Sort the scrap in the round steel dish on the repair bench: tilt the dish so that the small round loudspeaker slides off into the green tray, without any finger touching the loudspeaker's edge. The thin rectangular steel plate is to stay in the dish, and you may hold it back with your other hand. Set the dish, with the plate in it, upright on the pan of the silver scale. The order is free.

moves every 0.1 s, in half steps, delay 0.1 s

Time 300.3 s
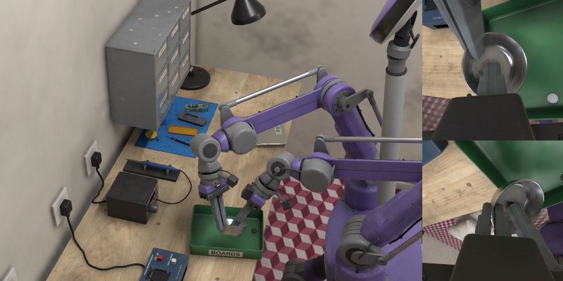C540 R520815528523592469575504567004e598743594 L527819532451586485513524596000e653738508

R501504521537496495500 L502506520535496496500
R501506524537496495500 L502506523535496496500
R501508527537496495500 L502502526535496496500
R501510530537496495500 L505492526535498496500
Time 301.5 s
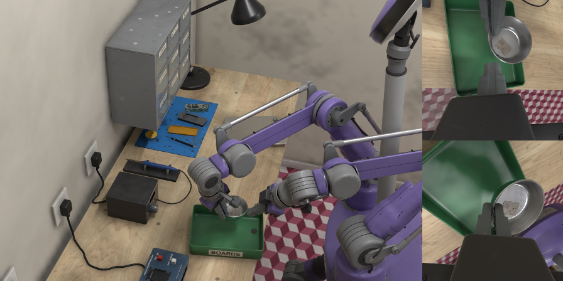C540 R523820547526592528562462569004e593748586 L541808537455581538512463592000e670750539

R525498601500474500500 L531480495504506490500
R525500601500476500500 L513492496503500492500
R523500602501478499500
R523500602503478500500
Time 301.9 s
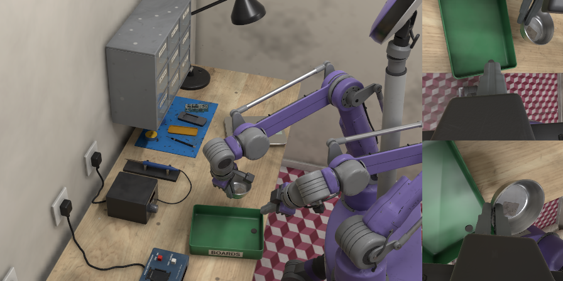C540 R528820570519593532547463580004e606739598 L549803535461581543514459590000e669752548

R525502601501478501500
R526502602500480500500
R523502602501480499500
R525504601501480499500
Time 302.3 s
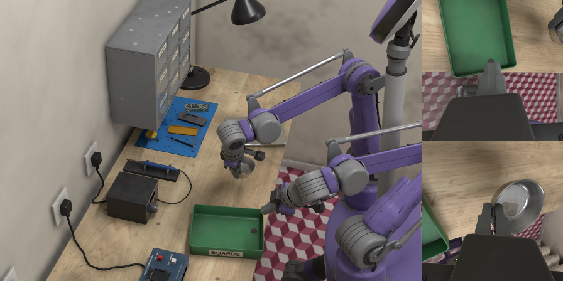C540 R534820593514593535534463587004e619734606 L549803535462582543514459590000e669752548

R525506601501480501500
R525506601501480501500
R523508599501480499500
R522510601501480499500
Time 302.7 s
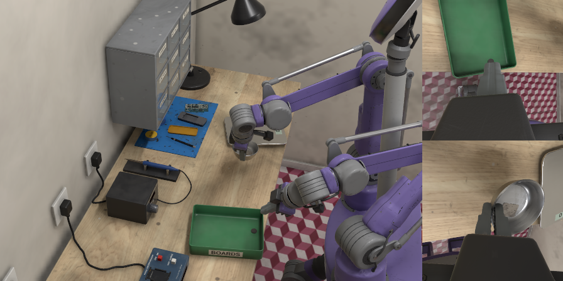C540 R539821615508593536520463591004e631731610 L549803535462582543514459590000e669752548

R522512601501480501500
R525512601501478501500
R526516600503478500500
R524520597501478499500
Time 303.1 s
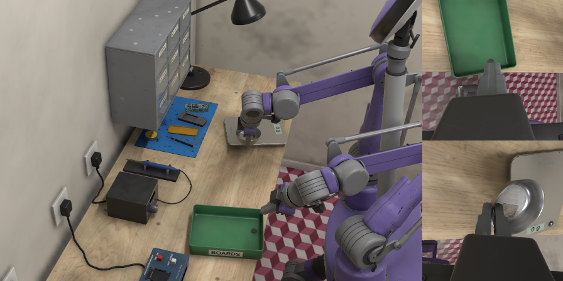C540 R545824638502593537505463593004e640731609 L549803535462582543514459590000e669752548

R522526592501478499500
R521530585503478500500
R516532563501484501500
R508530540500490500500
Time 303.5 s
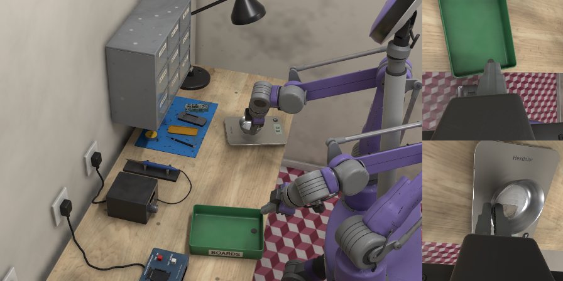C540 R550830659496593538489462592004e642731605 L549803535462582543514459590000e669752548

R502524520500494500500
R501516507
R501508501
hold
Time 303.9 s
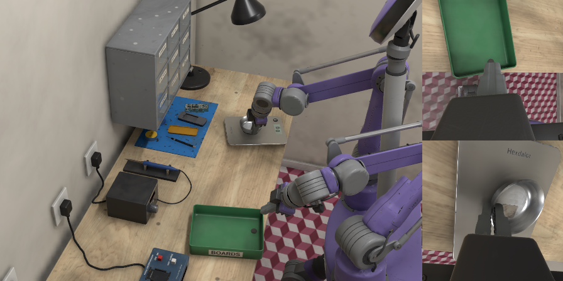C540 R551835664494592538484462591004e639731605 L549803535462582543514459590000e669752548

hold
R499502499500500500516 L500500500
hold
hold
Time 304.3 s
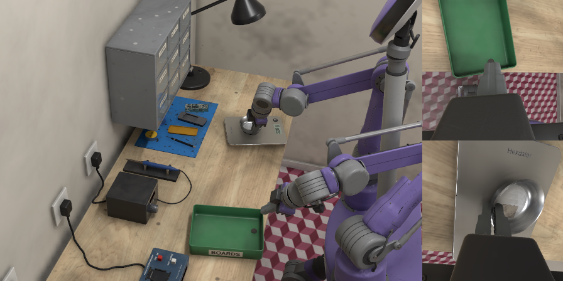C540 R551835664494592538484461591004e639731605 L549803535462582543514459590000e669752548

hold
R500498500 L500500500501500499540
R501490496 L500500500501500499540
R502480490 L500500500500500500540
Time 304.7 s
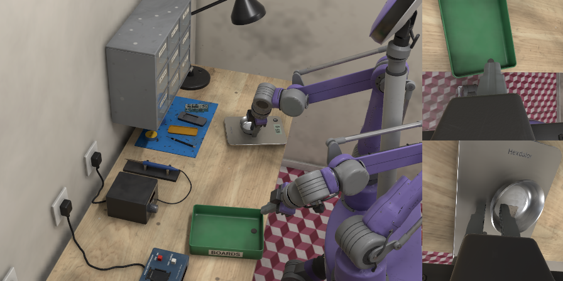C540 R551835664494592538484461591020e639731605 L549803535462582543514459590000e669752548

R503460483 L500500500500500500540
R505442476500500500540 L500500500500500500540
R505434473500500500540 L501500499500500500536
R503438475500500500540
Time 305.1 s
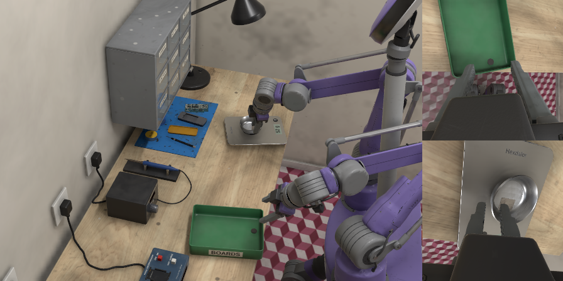C540 R552827661494592538484462591020e645731603 L549803535462582544514458590058e668752548

R502454482500500500540
R502472490500500500533
R500488494
hold
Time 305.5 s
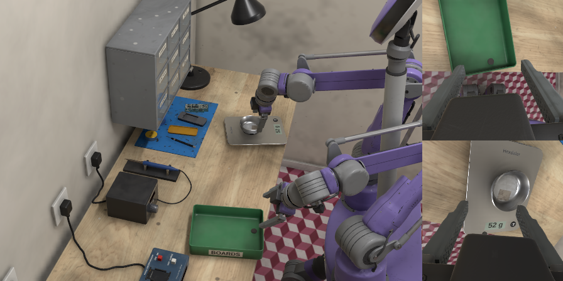C540 R552816657494592538484462591076e652731602 L549804535462582544514458590080e668752548

hold
hold
hold
hold
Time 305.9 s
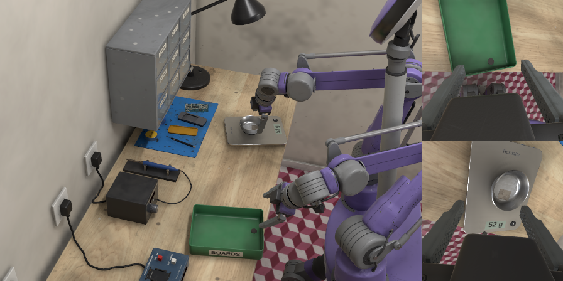C540 R552816656494592538484462591080e652731602 L549804535462582544514458590080e668752548

hold
hold
hold
hold
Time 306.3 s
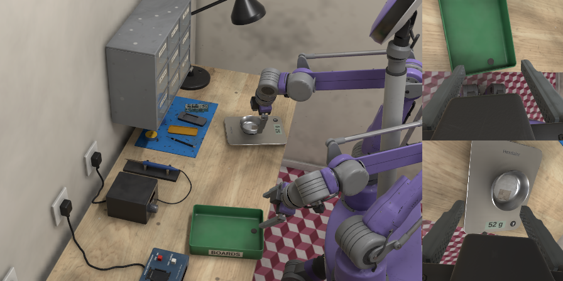C540 R552816656494592538484462591080e652731602 L549804535462582544514458590080e668752548

done
